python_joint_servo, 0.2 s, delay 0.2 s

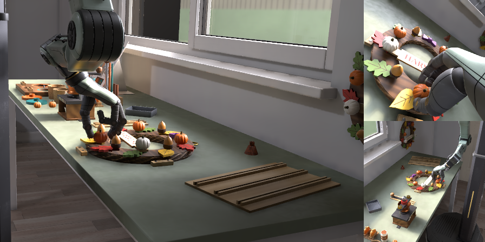R joints -94 -44 131 -37 -94 101, 200 87 56, 0 0 -100, 99 -12 0, 38, tips 20 26 149, 31 84 150, 8 84 150, -13 49 79. Torso joints 704. Base. Camera -136 -1243 380, 39 90 -20, 92 -39 5
arm.servo_j([-1.640, -0.768, 2.290, -0.638, -1.646, 1.755])
arm.gripper.move(0.038)
arm.move_thumb(0.020, 0.026, 0.149)
arm.move_index(0.031, 0.084, 0.150)
arm.move_middle(0.008, 0.084, 0.150)
arm.move_ring(-0.013, 0.049, 0.079)
torso.move(0.704)
base.move(0.000, 0.000, 0.000)

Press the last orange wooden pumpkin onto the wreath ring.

arm.servo_j([-1.638, -0.769, 2.387, -0.646, -1.718, 1.691])
arm.gripper.move(0.058)
arm.move_thumb(0.019, 0.016, 0.149)
arm.move_index(0.031, 0.095, 0.150)
arm.move_middle(0.008, 0.096, 0.150)
